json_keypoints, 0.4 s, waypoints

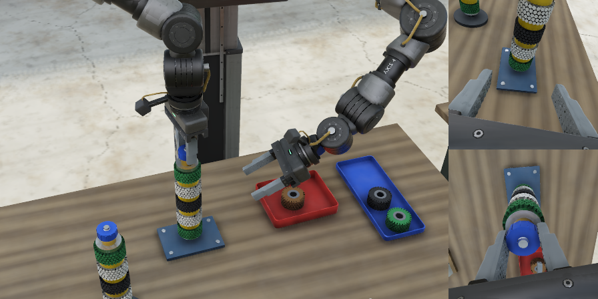R 528 -143 1030, 0 0 -100, -96 -28 0, 35. L 523 5 917, 2 -87 -49, -100 -2 0, 74. Camera 1532 -260 1890, -75 15 -64, 19 98 1
{"right": {"points": [527.3, -142.5, 1150.5, 553.9, -135.1, 1030.5, 501.2, -150.5, 1030.4]}, "left": {"points": [520.5, 109.2, 976.2, 475.8, 3.7, 917.0, 570.2, 5.9, 917.0]}}

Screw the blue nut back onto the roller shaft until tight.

{"right": {"points": [526.7, -143.2, 1150.3, 534.9, -149.2, 1030.3, 518.4, -137.9, 1030.3]}, "left": {"points": [520.8, 108.5, 976.4, 475.9, 3.1, 917.1, 570.3, 5.3, 917.0]}}
